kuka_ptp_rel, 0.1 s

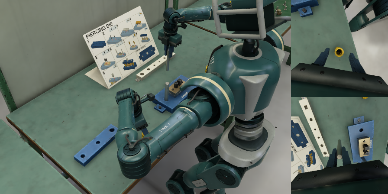R joints 88 36 -81 102 -90 97 -23, 453 -132 987, 1 0 -100, -100 1 -1, 16. L joints 74 89 -84 134 -78 78 -78, 261 278 917, -17 -29 -94, -86 51 0, 63. Torso joints 385. Base. Camera -256 884 1834, 47 -56 -68, -76 -65 0

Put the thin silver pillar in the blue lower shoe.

R: PTP_REL {A1 0.11, A2 2.08, A3 0.76, A4 5.22, A5 1.21, A6 0.49, A7 3.24}
R: GRIP(8.6)
